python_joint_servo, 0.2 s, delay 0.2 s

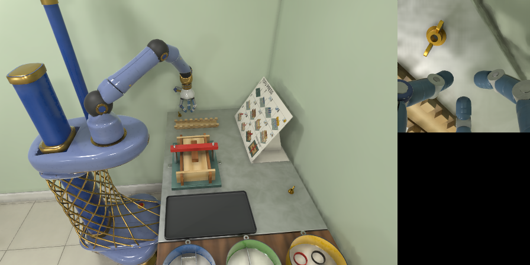R joints -29 57 27 83 -33 48 44, 439 387 47, 2 -1 -100, 92 40 1, 27, tips 0 -22 147, 18 11 147, -19 11 147. Torso joints 575. Base. Camera 420 -879 817, 5 80 -60, 100 -8 -2
arm.servo_j([-0.499, 0.991, 0.478, 1.453, -0.574, 0.838, 0.773])
arm.gripper.move(0.027)
arm.move_thumb(0.000, -0.022, 0.147)
arm.move_index(0.018, 0.011, 0.147)
arm.move_middle(-0.019, 0.011, 0.147)
torso.move(0.575)
base.move(0.000, 0.000, 0.000)

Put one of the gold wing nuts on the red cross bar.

arm.servo_j([-0.517, 0.910, 0.479, 1.571, -0.527, 0.791, 0.892])
arm.move_index(0.019, 0.011, 0.147)
